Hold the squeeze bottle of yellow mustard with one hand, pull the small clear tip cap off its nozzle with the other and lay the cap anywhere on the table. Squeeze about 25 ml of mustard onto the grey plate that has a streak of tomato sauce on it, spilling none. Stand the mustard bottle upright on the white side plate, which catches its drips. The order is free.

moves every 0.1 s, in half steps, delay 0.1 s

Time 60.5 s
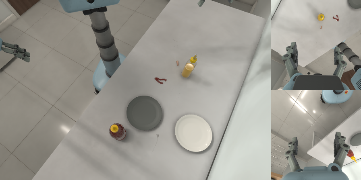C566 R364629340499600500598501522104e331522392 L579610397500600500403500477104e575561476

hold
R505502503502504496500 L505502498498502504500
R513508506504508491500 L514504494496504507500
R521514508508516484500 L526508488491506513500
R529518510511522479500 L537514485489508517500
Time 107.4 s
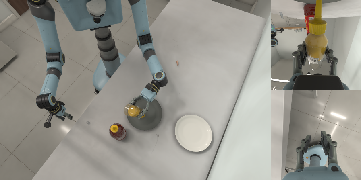C566 R386725301503599487402506520034e370686385 L492682297438509422578493438052e508688418

hold
hold
hold
hold
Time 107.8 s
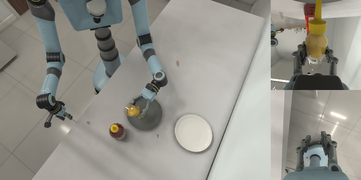C566 R386725301503599487402506520034e370686385 L492682297438509422578493438052e508688418

hold
hold
hold
L500498500500500500508
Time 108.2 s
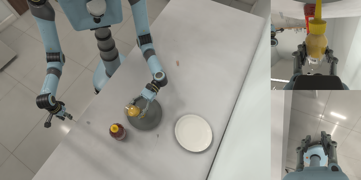C566 R386725301503599487402506520034e370686385 L492682297438509422578493438052e508688418

hold
hold
L499498502
hold
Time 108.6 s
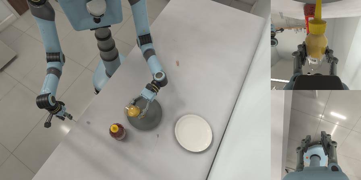C566 R386725301503599487402506520034e370686385 L492682297438509422578493438052e508688418

hold
hold
hold
L500498500481502475500
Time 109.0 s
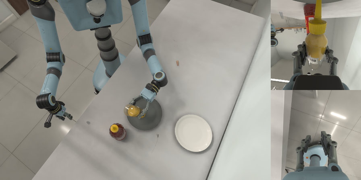C566 R386725301503599487402506520034e370686385 L491682297438509422578493438052e508688418

L500498500463504450500
L499498502446508430500
L499498502439510420500
L501498503436510414500
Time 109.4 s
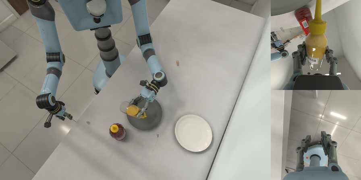C566 R386725301503599487402506520034e370686385 L491682297438509422564449443052e508688418

L500498500434510413500
L499498502434510413500
L500498500434510413500
L499498502434508413500
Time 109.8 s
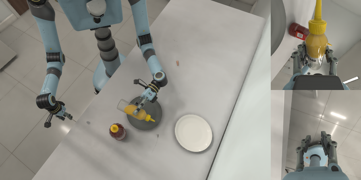C566 R386725301503599487402506520034e370686385 L491682297438509422514404477052e508688418

L499498502434510413500
L499498502434510413500
L502496501434510413500
L502498501434508413500
